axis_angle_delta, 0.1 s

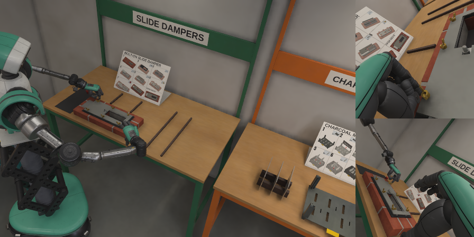R 476 -300 238, -1 65 -76, 0 76 65, 96, tips 15 -8 124, 21 102 125, 4 103 125, -13 103 121, -27 98 105. L 488 270 73, 28 -20 -94, -89 31 -33, 0, tips 21 -44 80, 18 -44 123, 6 -44 75, -10 -40 66, -22 -39 59. Base. Camera 119 -1430 1397, 39 64 -66, 88 -46 8

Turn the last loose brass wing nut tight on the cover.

right position: -0.1 -0.1 0.0; rotation: 0.85 -0.52 -0.04 0.1; gripper: 9.6; thumb: 0.0 0.0 0.0; middle: 0.0 0.1 0.0; ring: 0.0 0.1 0.1; little: -0.1 0.3 -0.2
left position: -1.9 -1.5 0.1; rotation: -0.98 -0.02 0.19 0.1; thumb: 0.0 0.0 0.0; index: -0.1 -0.5 0.2; middle: 0.0 0.0 0.0; ring: 0.0 0.0 0.0; little: 0.0 0.0 0.0
base: 0.0 0.0 0.0
